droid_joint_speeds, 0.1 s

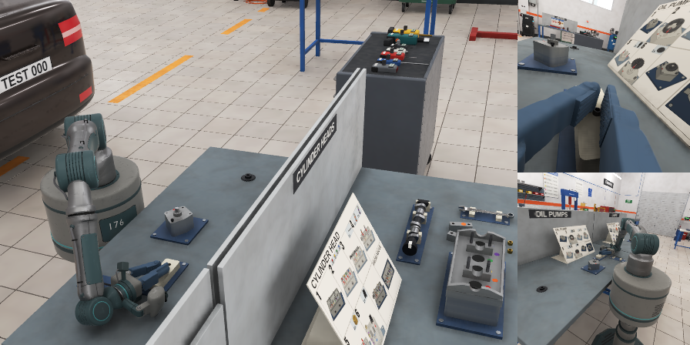R joints 31 76 71 54 107 30, 546 -89 43, -14 99 -5, 99 13 -7, 7. Torso joints 207. Base. Camera 1767 -833 1076, -65 60 -46, 70 72 -4

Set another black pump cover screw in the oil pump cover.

[0.00, -0.12, 0.08, 0.01, 0.03, 0.03, 1.00, 0.000, 0.000, 0.000, 0.00]
